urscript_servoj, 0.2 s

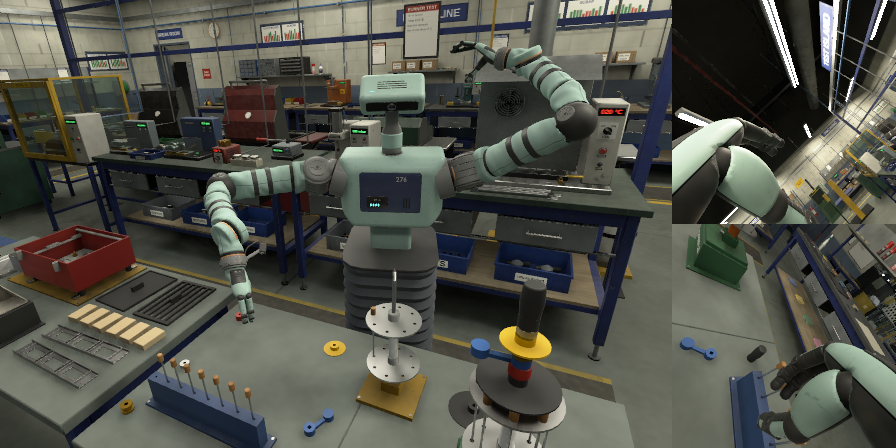R joints 52 82 -54 105 95 -53 24, 507 -317 262, 2 0 -100, 88 47 2, 23, tips 13 21 105, 20 57 105, 6 58 105. L joints 117 71 27 120 152 -54 76, -152 207 792, -38 -78 -50, 25 43 -87, 81, tips 13 10 103, 18 -89 104, 3 -90 105. Torso joints 315. Base. Camera 1212 62 812, -90 -19 -39, -19 98 -4
servoj([0.9116, 1.4264, -0.9338, 1.8309, 1.6534, -0.9201, 0.4192]) # right
rq_move(181) # right
set_thumb([0.013, 0.021, 0.105]) # right
set_index([0.020, 0.057, 0.105]) # right
set_middle([0.006, 0.058, 0.105]) # right
servoj([2.0419, 1.2324, 0.4690, 2.0871, 2.6496, -0.9375, 1.3326]) # left
rq_move(0) # left
set_thumb([0.013, 0.010, 0.103]) # left
set_index([0.018, -0.089, 0.104]) # left
set_middle([0.003, -0.090, 0.105]) # left
set_torso([0.315])
set_base([0.000, 0.000, 0.0000])

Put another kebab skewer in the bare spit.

servoj([0.8800, 1.4356, -0.9207, 1.6920, 1.7424, -0.8967, 0.2700]) # right
set_index([0.020, 0.057, 0.106]) # right
set_base([0.000, 0.000, -0.0002])
